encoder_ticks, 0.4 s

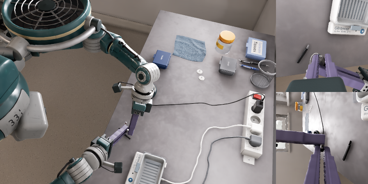R joints 46 14 -63 85 -103 32 57, 394 146 83, 26 90 -36, -9 -34 -93, 6. L joints 91 35 -97 63 115 -81 37, 417 154 87, -9 -37 -93, 23 -91 34, 11. Torso joints 432. Camera 552 -283 909, -16 58 -80, 95 31 4
2574,2209,1334,3011,876,2414,2694,6,3089,2451,949,2767,3362,1132,2471,11,432

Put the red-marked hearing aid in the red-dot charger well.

2573,2209,1334,3012,876,2413,2694,5,3092,2447,947,2762,3360,1126,2472,26,432
